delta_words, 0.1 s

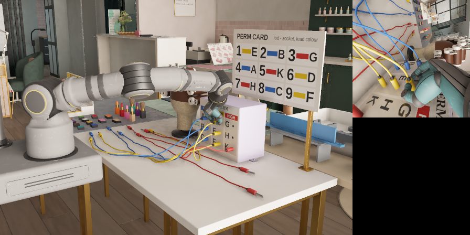R 147 362 1321, 40 88 25, -54 0 84, 2, tips 17 29 89, 15 49 93, 6 37 53. Base. Camera 486, 0 25 97, 100 0 0

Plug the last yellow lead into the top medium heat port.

R right 1 up 1 tipaway 0 close 1t501499500i500501500m500500500
